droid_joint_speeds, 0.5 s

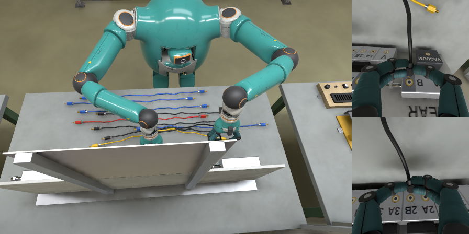R joints 92 51 -63 92 68 -83 -30, 607 -136 63, 34 1 -94, -1 100 1, 8, tips 0 -15 129, 12 9 131, -12 12 132. L joints 110 56 -70 89 83 -87 -32, 606 137 185, 34 0 -94, 0 100 0, 8, tips 0 13 129, 12 -10 131, -12 -14 132. Torso joints 436. Base. Camera 838 -82 931, -43 6 -90, 7 100 3

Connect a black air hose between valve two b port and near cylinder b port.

[0.02, -0.02, 0.00, -0.07, -0.01, 0.00, 0.00, 1.00, 0.000, 0.000, 0.000, 0.000, 0.000, 0.000, 0.000, 0.000, 0.000, 0.02, -0.04, 0.00, -0.11, 0.01, -0.01, -0.08, 1.00, 0.000, 0.000, 0.000, 0.000, 0.000, 0.000, 0.000, 0.000, 0.000, 0.000, 0.000, 0.000, 0.000]
